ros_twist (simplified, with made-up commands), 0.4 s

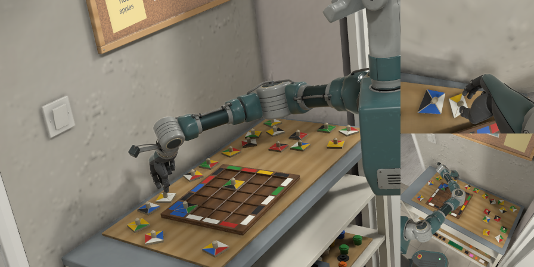R 707 -216 883, 0 1 -100, 64 -77 -1, 23, tips 15 28 124, 24 66 125, 6 66 125, -10 40 66, -21 39 59. Base. Camera 43 1323 1691, 30 -88 -37, -95 -26 -16

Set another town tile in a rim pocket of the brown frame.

twist: {linear: {x: 0.001, y: 0.001, z: -0.037}, angular: {x: -0.01, y: -0.01, z: 0.00}}
gripper: {position: 0.010}
thumb: {thumb_x: 0.000, thumb_y: 0.009, thumb_z: 0.000}
index: {index_x: 0.000, index_y: -0.013, index_z: 0.000}
middle: {middle_x: 0.000, middle_y: -0.011, middle_z: 0.000}
ring: {ring_x: 0.000, ring_y: 0.000, ring_z: 0.000}
little: {little_x: 0.000, little_y: 0.000, little_z: 0.000}
cmd_vel: {linear: {x: 0.000, y: 0.000}, angular: {z: 0.000}}
